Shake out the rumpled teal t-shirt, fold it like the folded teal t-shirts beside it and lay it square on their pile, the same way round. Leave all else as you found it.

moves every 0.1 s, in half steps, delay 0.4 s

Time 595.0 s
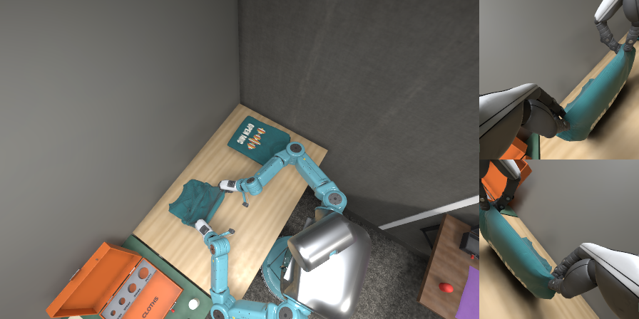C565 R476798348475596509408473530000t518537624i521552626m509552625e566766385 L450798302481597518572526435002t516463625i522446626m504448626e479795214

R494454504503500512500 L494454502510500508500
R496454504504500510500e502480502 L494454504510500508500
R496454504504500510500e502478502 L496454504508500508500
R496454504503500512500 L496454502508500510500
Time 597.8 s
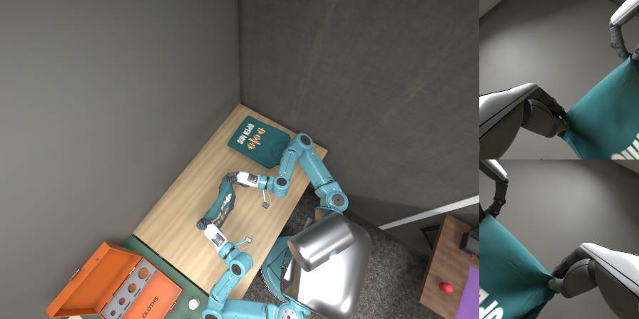C565 R487741341429567523436426520000t518537624i521553626m509552626e570750388 L461741295445567549550574455001t516462625i522445626m504447626e472778216

hold
hold
hold
hold
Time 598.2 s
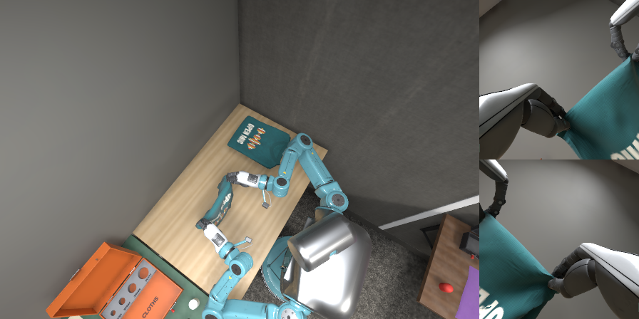C565 R487741341429567523436426520000t518537624i521553626m509552626e570750388 L461741295445567549550574455001t516462625i522445626m504447626e472778216

hold
hold
hold
hold
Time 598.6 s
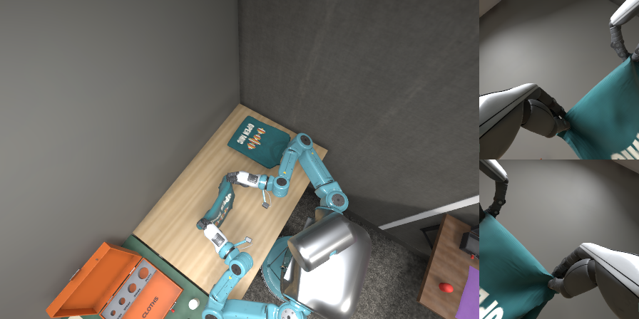C565 R487741341429567523436426520000t518537624i521553626m509552626e570750388 L461741295445567549550574455001t516462625i522445626m504447626e472778216

hold
hold
hold
hold
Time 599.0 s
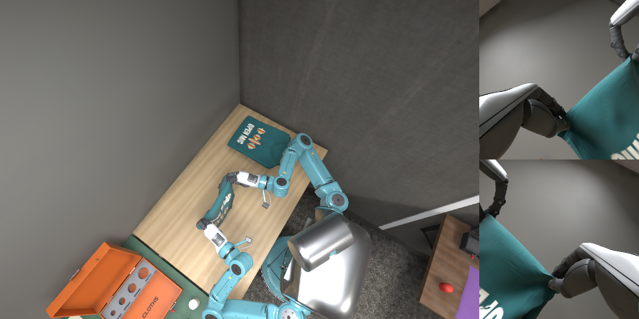C565 R487741341429567523436426520000t518537624i521553626m509552626e570750388 L461741295445567549550574455001t516462625i522445626m504447626e472778216

hold
hold
hold
hold
hold
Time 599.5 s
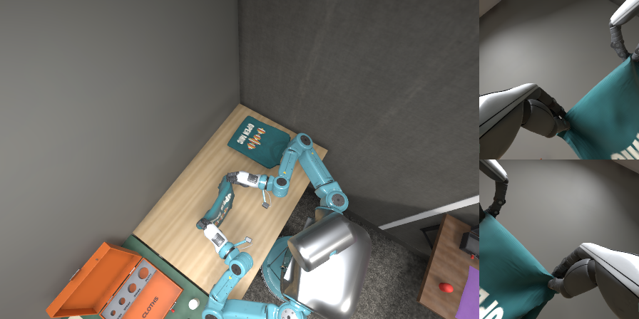C565 R487741341429567523436426520000t518537624i521553626m509552626e570750388 L461741295445567549550574455001t516462625i522445626m504447626e472778216

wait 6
R494482504502504506500e496490498 L494482504506500504500
R488466507503506512500e492486496 L488466507510498510500
R486458507505506514500e490488496 L486458509509496512500
R486460507505506514500e488490493 L486458509509496512500
R486458509505506516500e490490494 L486460509511498513500
R486462507505506516500 L488462507511498513500
R492476506 L492476506
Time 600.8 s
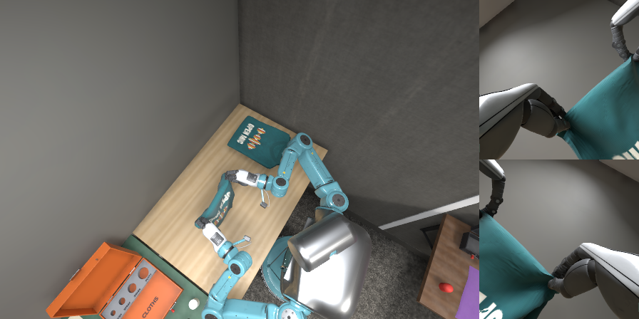C565 R485737342426562526441422521000t518538624i521553626m509553626e569748387 L459736296441562551547578459001t516462625i522445626m504447626e472777216

hold
R500498502502500502500 L500498500
Rm496485492
R500500500500500500500
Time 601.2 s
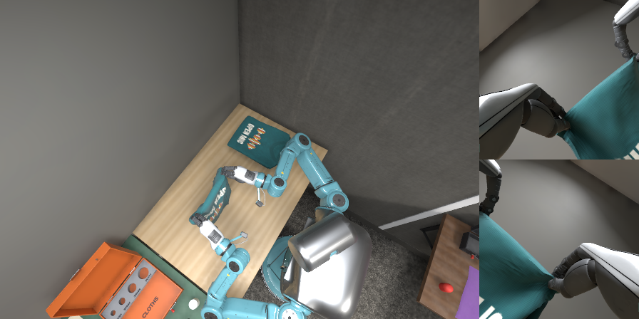C565 R482728344422553531451415520000t518538624i521553626m509553626e566746386 L456728298435554554541584465001t516462625i522445626m504447626e471775218

hold
Rm497485491
Ri497470484
Re496508500
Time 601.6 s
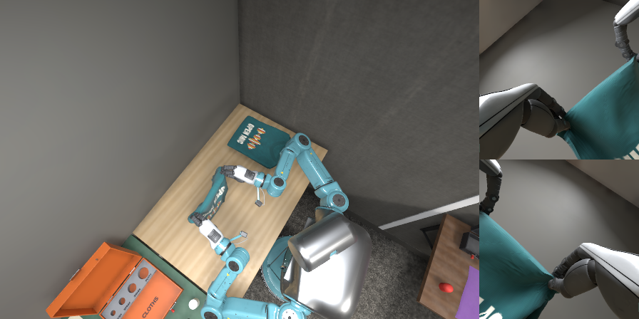C565 R481728345421552532451415520000t517538624i521553626m508553626e566746386 L456727298435553554541585466001t516462625i522445626m504447626e471775219

R500500498t504541477e480536493
Ri497470483m499485491e467564486
Re461576478 L500500500
Re459580472
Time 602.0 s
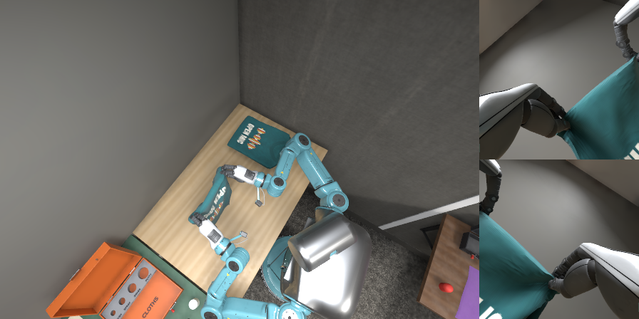C565 R481727345421553532451415520000t517537624i521553626m506552626e566747385 L456728298435553554541585466001t516462625i522445626m504447626e471775219

Re458578462
Re456578454
Re456574446
Re457572438
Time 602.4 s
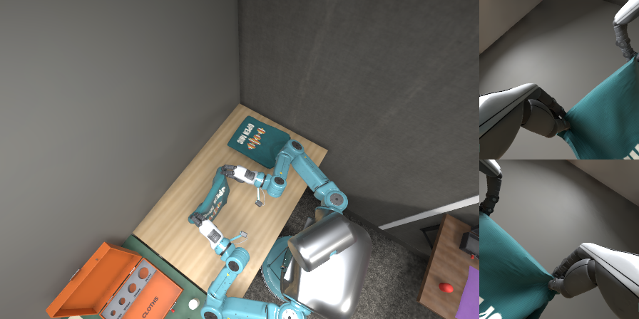C565 R481727344421553531451415520000t517537624i521552626m506552626e558761381 L456728298435553554541585466001t516462625i522445626m504447626e471775219

Re457566428
Re460560420
Re462554414
Re464546406
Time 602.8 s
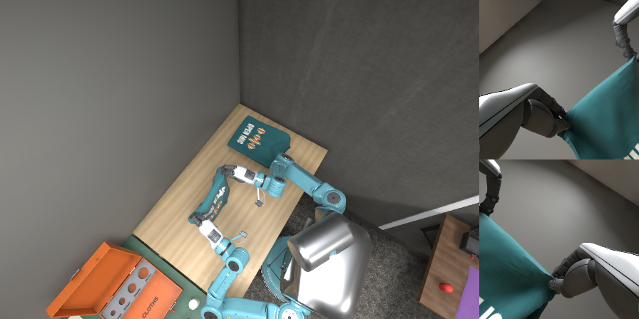C565 R481728345421553531451415520000t517537624i521552626m506552626e549777370 L456728298435553554541585466001t516462625i522445626m504447626e471775219

Re467538400
Re476526415
R500500500
hold
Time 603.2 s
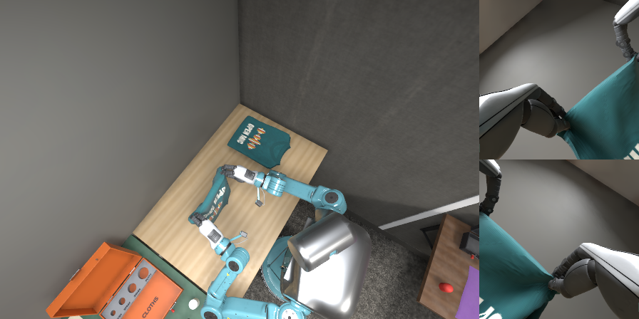C565 R481728345421553531451415520000t517537624i521552626m506552626e543787357 L456728298435553554541585466001t516462625i522445626m504447626e471775219

hold
hold
hold
hold
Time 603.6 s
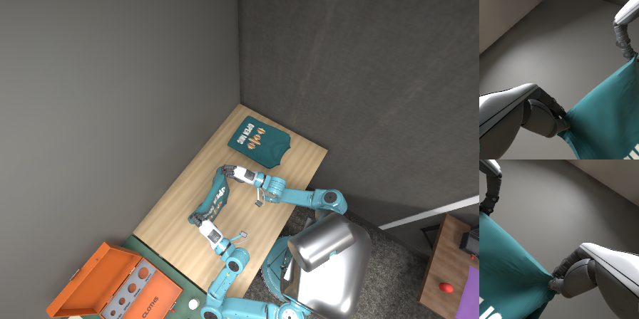C565 R481728345421553532451415520000t517537624i521552626m506552626e538793341 L456728298435553554541585466001t516462625i522445626m504447626e471775219

hold
hold
hold
hold
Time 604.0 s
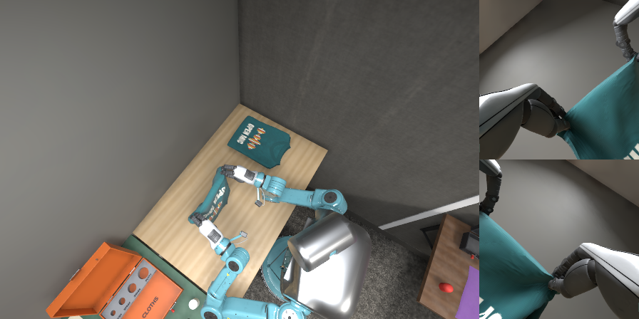C565 R481728345421553532451415520000t517537624i521552626m506552626e538793341 L456728298435553554541585466001t516462625i522445626m504447626e471775219

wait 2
B499500500
B491499497
B478497491
B464495486
B453494482
B447494479
B445494478
B449494480
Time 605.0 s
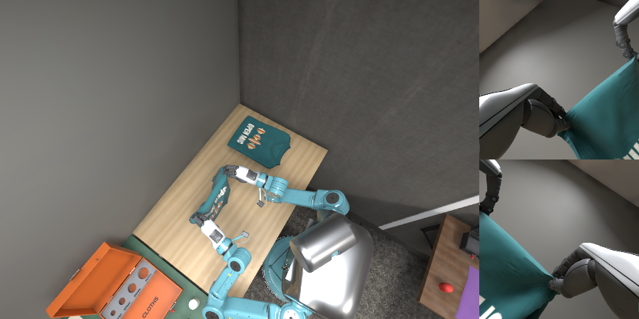C565 R486728345422553533451415521000t517537624i521552626m506552626e543793340 L459728298436554555541584465001t516462625i522445626m504447626e475775219

B457495483
B469496488
B484498493
hold
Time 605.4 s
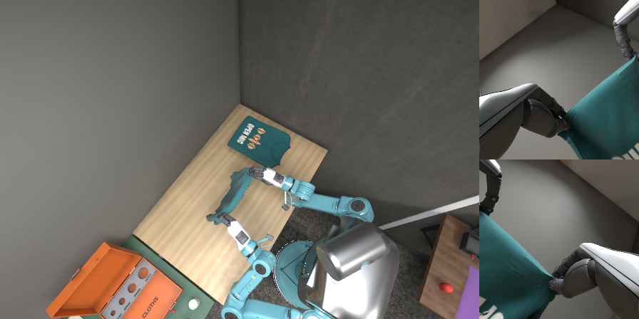C565 R514728342424553538453415523000t517537624i521552626m506552626e570793335 L485728298439553559538585463001t517462625i522445626m504447626e494775217

hold
hold
hold
hold
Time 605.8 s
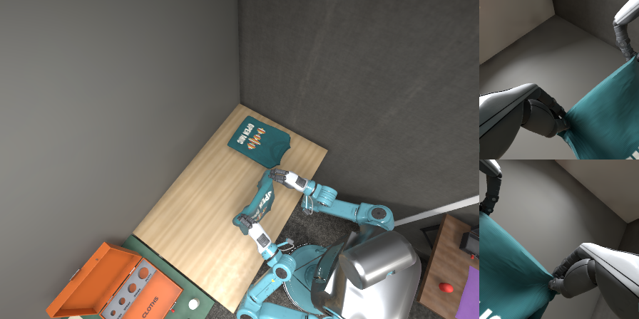C565 R532727340425553541454415525000t517537624i521552626m506552626e587793330 L501727297442553561536585461001t517462625i522445627m504447626e506775216

hold
hold
hold
hold
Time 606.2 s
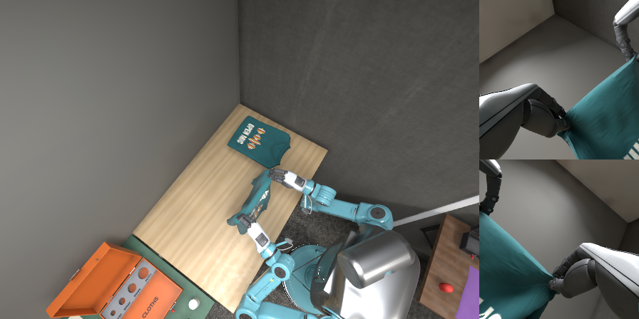C565 R531728340425553541454415525000t517537624i521552626m506552626e586793330 L500728297442553561537585461001t517462625i522445626m504447626e506775216

hold
hold
hold
hold
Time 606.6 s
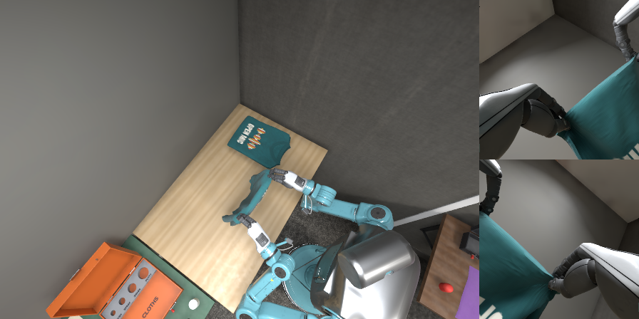C565 R531728340425553541454415525000t517537624i521552626m506552626e587793330 L500728297442553561537585461001t517462625i522445626m504447626e506775216

hold
hold
hold
hold
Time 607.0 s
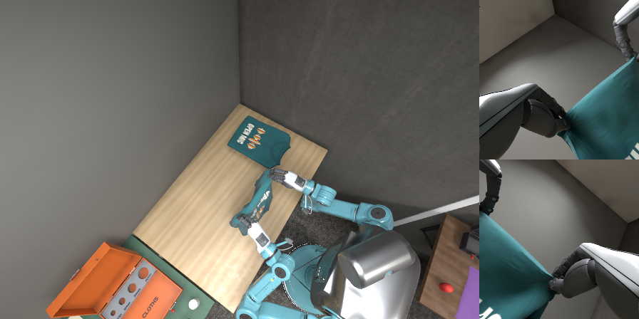C565 R531728340425553541454415525000t517537624i521552626m506552626e587793330 L500728297442553561537585461001t517462625i522445626m504447626e506775216

hold
hold
hold
hold
